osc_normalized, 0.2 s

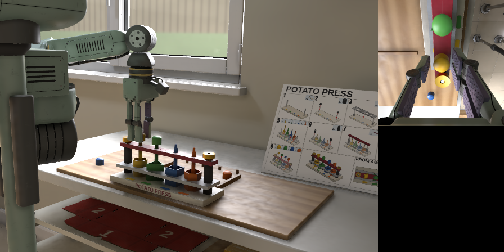R 536 42 948, 1 0 -100, -100 -10 -1, 36. Base. Camera -202 -748 1184, 75 63 -19, 65 -76 3

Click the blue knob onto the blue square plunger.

[0.001, 0.013, 0.078, 0.000, 0.000, 0.000, 0.40, 0.000, 0.000, 0.000]
